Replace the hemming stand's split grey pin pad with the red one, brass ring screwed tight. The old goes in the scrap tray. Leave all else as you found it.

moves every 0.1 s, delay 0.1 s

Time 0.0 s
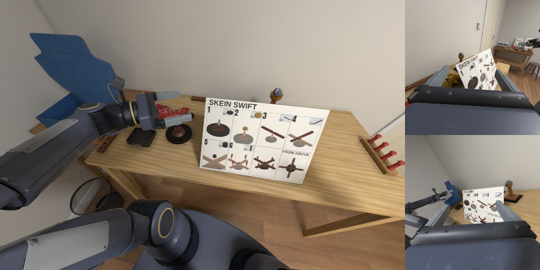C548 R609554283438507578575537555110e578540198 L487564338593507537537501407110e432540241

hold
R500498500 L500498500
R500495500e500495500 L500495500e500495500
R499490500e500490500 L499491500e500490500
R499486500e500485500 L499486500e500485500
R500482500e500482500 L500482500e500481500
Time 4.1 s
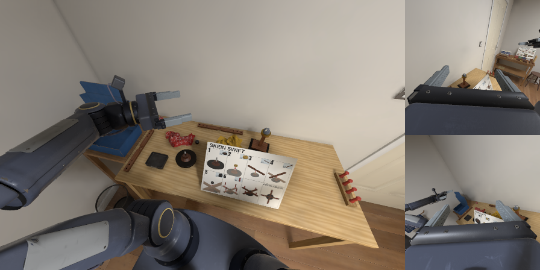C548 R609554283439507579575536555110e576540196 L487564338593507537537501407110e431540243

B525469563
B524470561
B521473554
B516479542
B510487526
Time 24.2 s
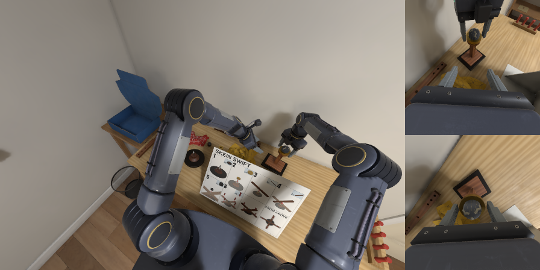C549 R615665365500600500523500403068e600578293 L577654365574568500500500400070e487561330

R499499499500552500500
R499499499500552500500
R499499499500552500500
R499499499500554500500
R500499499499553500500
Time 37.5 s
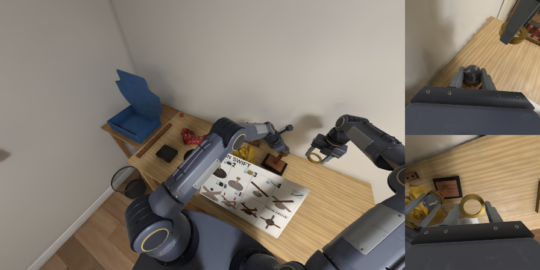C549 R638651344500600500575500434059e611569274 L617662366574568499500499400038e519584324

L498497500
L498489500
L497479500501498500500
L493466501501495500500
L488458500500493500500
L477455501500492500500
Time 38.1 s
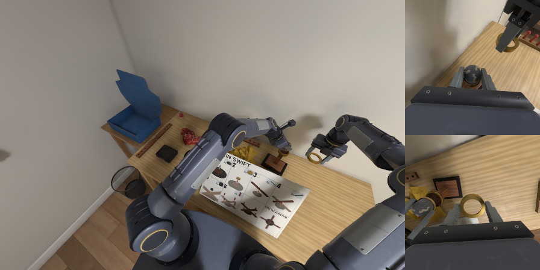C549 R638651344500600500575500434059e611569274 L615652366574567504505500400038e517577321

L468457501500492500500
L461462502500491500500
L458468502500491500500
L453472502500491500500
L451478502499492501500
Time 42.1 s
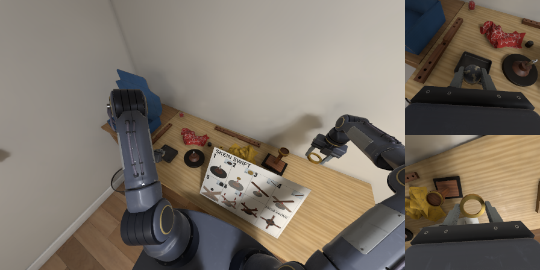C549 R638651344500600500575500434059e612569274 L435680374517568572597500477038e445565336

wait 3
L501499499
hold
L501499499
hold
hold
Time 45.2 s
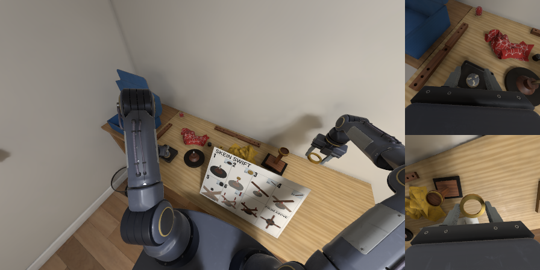C549 R638651344500600500575500434059e612569274 L437679387507566574599500490062e451565338

L495478544501487500500
L496481542501488500500
L497483537501490501500e521500502
L497487528501492501500e521502503
L498492516500495500500e515503503
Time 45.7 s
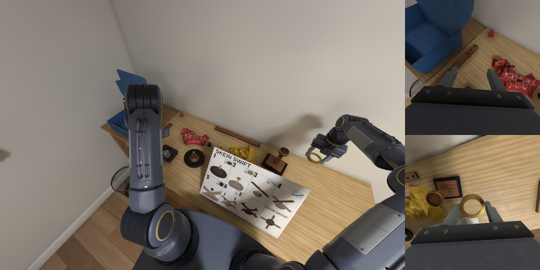C549 R638651344500600500575500434059e612569274 L435668409491565575599501511070e459560334

L499496507
R499499499
hold
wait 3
L499500498
L498500498
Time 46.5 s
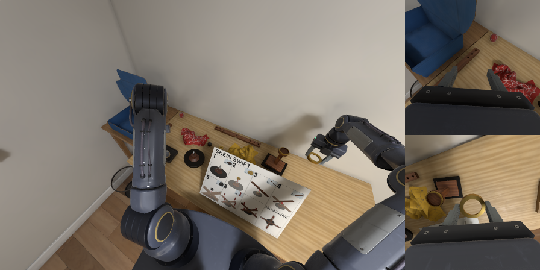C549 R638651344500600500575500434059e612569274 L435667412489566575599501514070e462560335

hold
hold
hold
B500504496
B499514485
B499529469
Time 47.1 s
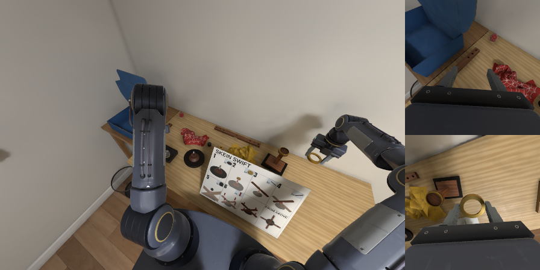C549 R638651344500600500575500434059e612569274 L434667411489566575599501514070e462560335

B499542456
B499552446
B499555442
B500555441
B500548449
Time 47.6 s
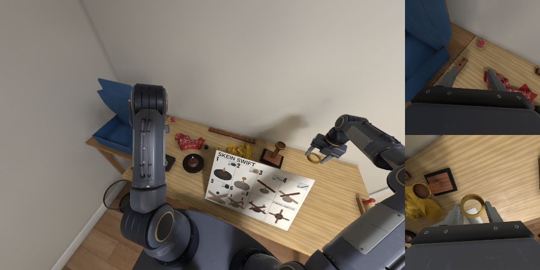C549 R638651344500600500575500434059e612569274 L434667412489566575599501514070e462560335

B499540458
B499526472
hold
hold
hold
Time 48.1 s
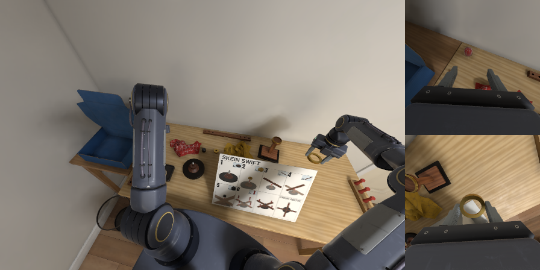C549 R639651344500600500575500434059e613569273 L435667411489566575599500514070e464560334

hold
hold
hold
hold
hold
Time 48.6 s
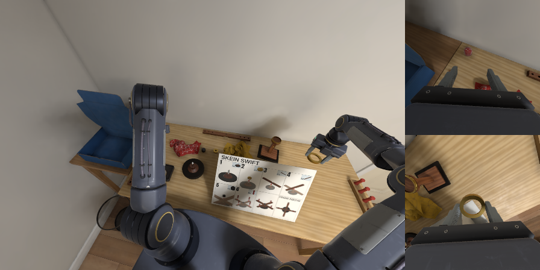C549 R638651344500600500575500434059e612569274 L434667411489566575599501514070e462560335

L498505508500497500500e512511508
L495511519501493500500e524522516
L493518530501488500500e535536522
L490522537501485501500e540548523
L490525539501484501500e537555521
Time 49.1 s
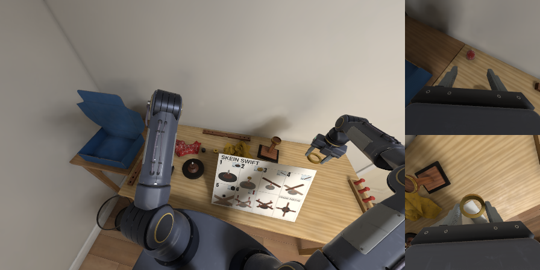C549 R638651344500600500575500434059e612569274 L432673422479565573596500527070e471569341

L492526536502484500500e530558518
L493525526502487500500e522551512
L495521516501491501500
L498511507501495501500
L499503501
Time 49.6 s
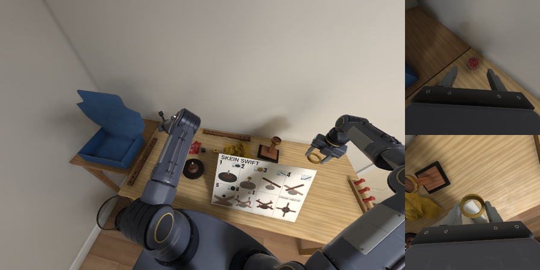C549 R638651344500600500575500434059e612569273 L428687437462564567587501548070e484597349

hold
hold
L498505505
L495512512
L492517518
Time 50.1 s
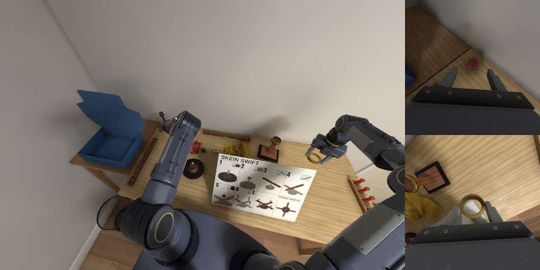C549 R638651344500600500575500434059e612569274 L428689439462563567587501549070e484599350

L490520520
L490519519
L491515516e475522505
L493511512e477516503
L494506508e482510501
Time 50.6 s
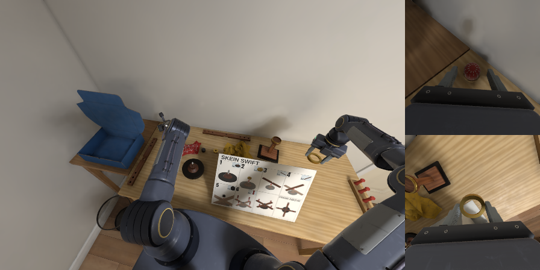C549 R638651344500600500575500434059e612569274 L423698449462563567587501549070e472612353

hold
hold
hold
L500500499500500500460
L500500499500500500460
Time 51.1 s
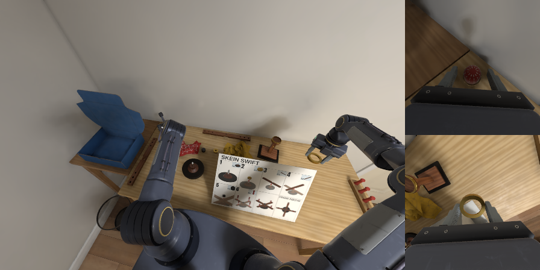C549 R638651344500600500575500434059e612569274 L422700450462563567587501549070e468614354

L499499499500500500460
L500499499500500500460
L500499499500500500460
L500499498500500500461
hold
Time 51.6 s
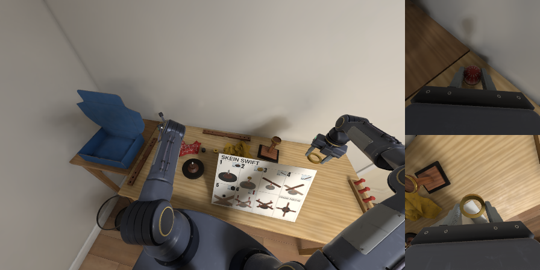C549 R638651344500600500575500434059e612569274 L422700450462563567587501549038e468614354

hold
L500499499
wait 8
L501486499501502500500
L503472499501505500500
L508459497500509500500
L513455495499512499500
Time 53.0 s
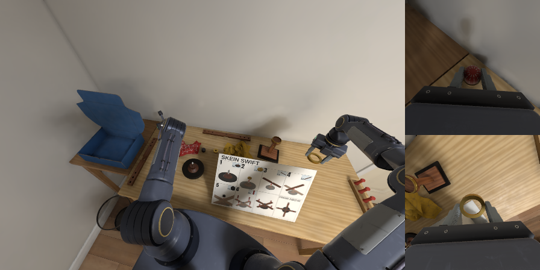C549 R638651344500600500575500434059e612569273 L423692450466563570590501544038e468603353

L522455492500514499500
L530458488500515500500
L538467483500515500500
L543475481500514500500e520470486
L546483480500514500500e525477486
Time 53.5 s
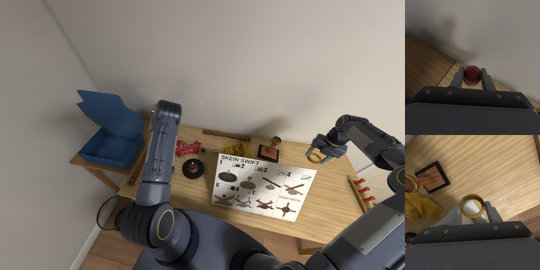C549 R638651344500600500575500434059e612569274 L436672445484563576598500521038e469582347

L548487478499514500500e524480486
L548489478500514500500
L548490478500515500500
L549491477500515499500
L547491478500514499500
